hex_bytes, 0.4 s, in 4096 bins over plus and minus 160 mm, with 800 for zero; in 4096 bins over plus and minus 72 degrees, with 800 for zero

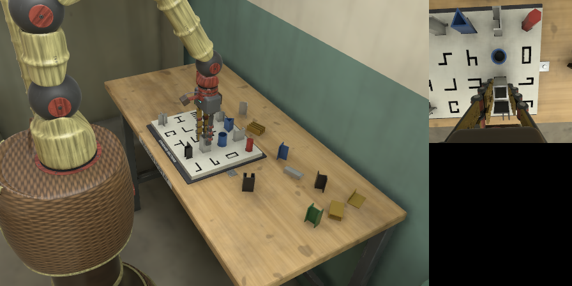R 5 796 1066, -1 100 0, 49 0 -87, 29. Base. Camera 876, 3 61 79, 100 -4 0

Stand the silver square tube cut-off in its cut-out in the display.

8027F88AD80180A800D9D800800800
